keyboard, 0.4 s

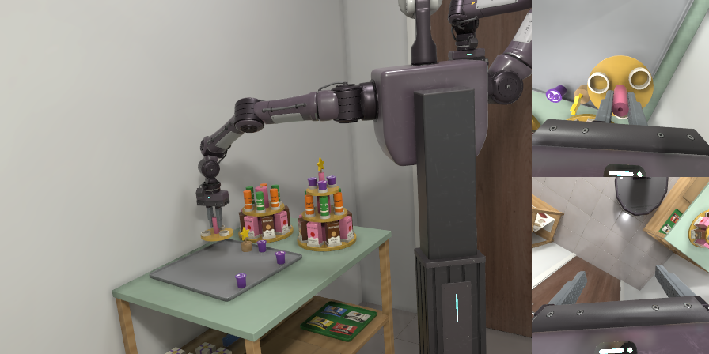R 678 208 1918, 0 100 0, -100 0 -1, 110. L -245 610 1891, -1 100 1, -91 -1 42, 21. Base. Camera 730, -2 23 97, 99 10 0

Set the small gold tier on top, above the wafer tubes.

L> d37 r71 w39 e12 x6
